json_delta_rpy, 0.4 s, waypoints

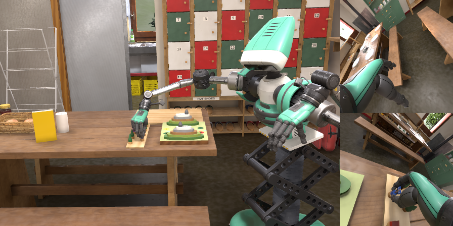R 671 -336 43, 3 4 -100, 64 76 5, 8, tips 15 35 124, 24 59 126, 6 57 125, -10 40 62, -21 40 56. L 374 544 285, -1 0 -100, -100 0 1, 96, tips 15 12 123, 21 -106 124, 4 -106 125, -13 -107 122, -28 -104 102. Base. Camera 986 1407 693, -25 -92 -29, -96 27 -3

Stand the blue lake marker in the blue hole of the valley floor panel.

{"right": {"position": {"x": -42.6, "y": -9.6, "z": 29.6}, "grip": 0.00, "thumb": {"thumb_x": 0.8, "thumb_y": 10.0, "thumb_z": -2.9}, "index": {"index_x": -1.2, "index_y": -5.8, "index_z": -2.0}, "middle": {"middle_x": -0.2, "middle_y": -4.8, "middle_z": -2.1}, "ring": {"ring_x": 0.1, "ring_y": 1.0, "ring_z": -4.7}, "little": {"little_x": 0.0, "little_y": 0.5, "little_z": -3.2}}, "left": {"position": {"x": -0.2, "y": 0.3, "z": -0.1}, "rotation": {"roll": -0.1, "pitch": -0.5, "yaw": 0.0}}, "base": {"forward": -0.1, "left": 0.5, "turn_left": 0.0}}
